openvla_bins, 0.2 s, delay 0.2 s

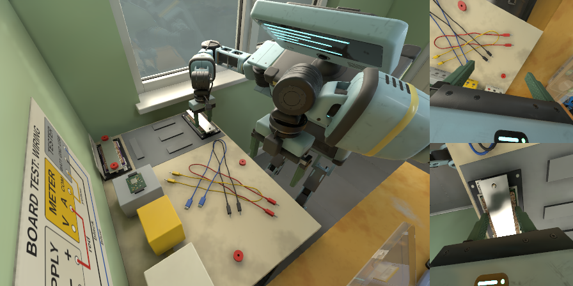R -55 -103 927, 1 72 69, -83 39 -40, 58. L 143 57 479, 0 72 69, 67 51 -54, 110. Base. Camera 606, 0 -72 -69

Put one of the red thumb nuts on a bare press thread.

129 118 116 128 127 127 134 128 128 128 128 128 128 255 128 128 128
